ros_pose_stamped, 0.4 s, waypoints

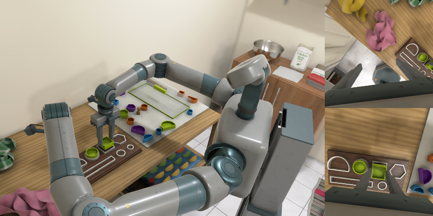R 609 0 72, 0 0 -100, -36 -93 0, 51. L 553 369 226, -1 0 -100, 48 -88 0, 128. Base. Camera 86 917 1023, 23 -78 -58, -93 -36 11
right_pose: {position: {x: 0.6088, y: 0.0004, z: 0.0723}, orientation: {x: 0.983, y: -0.186, z: -0.001, w: 0.002}}
right_gripper: {position: 0.0508}
left_pose: {position: {x: 0.5533, y: 0.3691, z: 0.2259}, orientation: {x: 0.969, y: 0.246, z: -0.003, w: 0.000}}
left_gripper: {position: 0.1280}
base: {forward: 0.0000, left: 0.0000, turn_left: 0.000}

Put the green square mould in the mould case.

right_pose: {position: {x: 0.6093, y: -0.0017, z: 0.0714}, orientation: {x: 0.983, y: -0.185, z: 0.000, w: 0.002}}
right_gripper: {position: 0.0408}
left_pose: {position: {x: 0.5532, y: 0.3696, z: 0.2257}, orientation: {x: 0.969, y: 0.246, z: -0.003, w: 0.000}}
base: {forward: -0.0005, left: 0.0001, turn_left: 0.000}
